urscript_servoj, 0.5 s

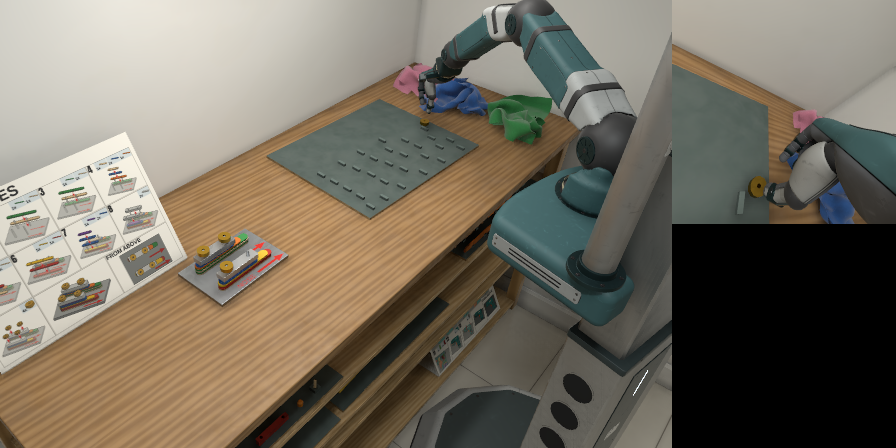R joints 23 68 61 14 0, 750 -270 69, 0 0 -100, 92 -38 0, 21, tips 15 21 124, 15 72 125, 6 43 74. Torso joints 720. Base. Camera -341 923 924, 60 -48 -64, -60 -80 3
servoj([0.3933, 1.1920, 1.0668, 0.2362, 0.0018])
rq_move(199)
set_thumb([0.015, 0.021, 0.124])
set_index([0.015, 0.072, 0.125])
set_middle([0.006, 0.043, 0.074])
set_torso([0.720])
set_base([0.000, 0.000, 0.0000])

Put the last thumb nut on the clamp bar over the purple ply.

servoj([0.3930, 1.2555, 1.0832, 0.1563, 0.0020])
set_thumb([0.014, 0.021, 0.124])
set_base([0.000, 0.000, -0.0002])
